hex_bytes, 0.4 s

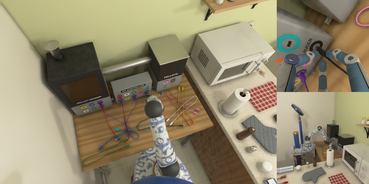R 68 1275 680, -25 64 73, 21 77 -61, 19, tips 0 -19 147, 16 7 147, -14 8 146. Base. Camera 1335, -1 87 49, 100 1 0

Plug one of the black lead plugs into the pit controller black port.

7FC7FD7F68157EC80BD8880080080080880F8027E5810807800800800
